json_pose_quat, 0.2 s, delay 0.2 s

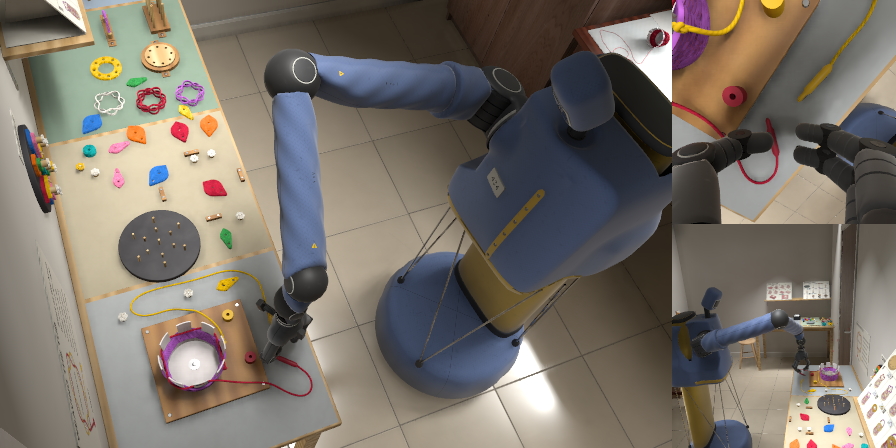R 758 15 54, 0 0 -100, -91 -42 0, 24, tips 0 -24 159, 15 22 160, -15 22 160. Base. Camera 1092 486 1661, -33 -39 -86, -88 47 13
{"arm": {"position": [0.758, 0.015, 0.054], "rotation": [0.000, -0.844, 0.537, -0.002], "gripper": 0.024, "thumb": [0.000, -0.024, 0.159], "index": [0.015, 0.022, 0.160], "middle": [-0.015, 0.022, 0.160]}, "base": [0.000, 0.000, 0.000]}

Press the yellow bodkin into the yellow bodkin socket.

{"arm": {"position": [0.753, -0.024, 0.053], "rotation": [0.002, -0.755, 0.655, -0.001], "thumb": [0.000, -0.025, 0.159], "index": [0.015, 0.023, 0.160], "middle": [-0.015, 0.023, 0.160]}}
